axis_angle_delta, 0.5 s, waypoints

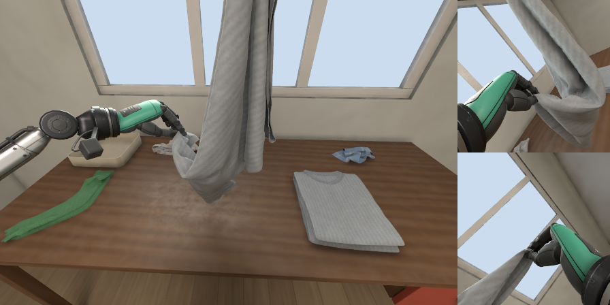R 505 -31 1604, 83 -12 -55, 56 9 82, 0, tips 17 37 125, 21 52 126, 5 50 126, -12 47 121, -28 49 109. L 519 155 1165, 42 -48 -77, -49 59 -64, 0, tips 14 -48 123, 23 -56 127, 3 -45 124, -13 -47 122, -28 -49 109. Base. Head 3 33. Camera 110 4 1404, 81 4 -58, 5 -100 0

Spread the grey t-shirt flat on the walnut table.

right position: -0.1 0.0 0.1; rotation: 0.74 -0.52 0.42 0.1; thumb: 0.5 4.5 -2.7; index: -0.3 -2.7 -1.4; middle: 0.0 -1.4 -0.8; ring: 0.0 0.0 0.0; little: 0.0 0.0 0.0
left position: 0.0 0.1 0.0; thumb: 0.7 -3.7 -2.4; index: -0.4 2.7 -1.3; middle: 0.2 1.0 -0.6; ring: 0.0 0.0 0.0; little: 0.0 -0.1 0.0
base: 0.0 0.0 0.0
